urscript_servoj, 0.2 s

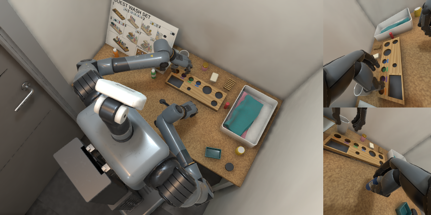R joints 14 20 -71 107 -17 -86 83, 399 29 109, -1 0 -100, 99 -10 -1, 20, tips 17 28 124, 25 63 125, 6 64 124, -14 58 120. L joints 7 45 -26 108 48 -56 -8, 531 217 137, -1 0 -100, -77 64 1, 43, tips 17 -17 123, 26 -76 125, 6 -77 124, -15 -78 121. Torso joints 815. Base. Camera -6 -244 1408, 24 27 -93, 76 -66 0
servoj([0.2448, 0.3515, -1.2434, 1.8616, -0.2988, -1.5071, 1.4433]) # right
rq_move(202) # right
set_thumb([0.017, 0.028, 0.124]) # right
set_index([0.025, 0.063, 0.125]) # right
set_middle([0.006, 0.064, 0.124]) # right
set_ring([-0.014, 0.058, 0.120]) # right
servoj([0.1260, 0.7776, -0.4543, 1.8868, 0.8343, -0.9690, -0.1373]) # left
rq_move(140) # left
set_thumb([0.017, -0.017, 0.123]) # left
set_index([0.026, -0.076, 0.125]) # left
set_middle([0.006, -0.077, 0.124]) # left
set_ring([-0.015, -0.078, 0.121]) # left
set_torso([0.815])
set_base([0.000, 0.000, 0.0000])

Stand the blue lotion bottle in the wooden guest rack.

servoj([0.3151, 0.3228, -1.2247, 1.7999, -0.2377, -1.4662, 1.4071]) # right
rq_move(242) # right
set_thumb([0.019, 0.044, 0.120]) # right
set_index([0.024, 0.051, 0.121]) # right
set_middle([0.006, 0.060, 0.123]) # right
servoj([0.0444, 0.7686, -0.4151, 1.9479, 0.7123, -0.9726, 0.0065]) # left
set_thumb([0.017, -0.016, 0.123]) # left
set_middle([0.006, -0.076, 0.124]) # left
